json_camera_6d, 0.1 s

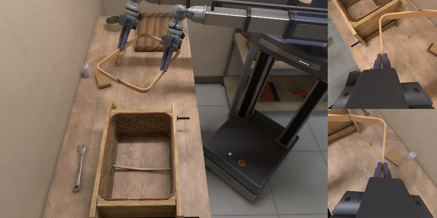R -205 -299 1211, -34 87 35, -80 -47 38, 5. L 0 -178 1113, -27 91 32, -88 -37 30, 5. Camera 966, 0 -63 -78
{"right": {"position": [-0.205, -0.299, 1.211], "rotation": [-0.494, 0.149, -0.856, -0.799, -0.467, 0.380], "gripper": 0.005}, "left": {"position": [0.000, -0.178, 1.113], "rotation": [-0.391, 0.203, -0.898, -0.880, -0.368, 0.300], "gripper": 0.005}}

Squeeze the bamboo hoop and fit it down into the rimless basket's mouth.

{"right": {"position": [-0.207, -0.262, 1.182], "rotation": [-0.448, 0.174, -0.877, -0.839, -0.422, 0.345], "gripper": 0.000}, "left": {"position": [0.003, -0.152, 1.092], "rotation": [-0.359, 0.223, -0.906, -0.900, -0.339, 0.273], "gripper": 0.000}}
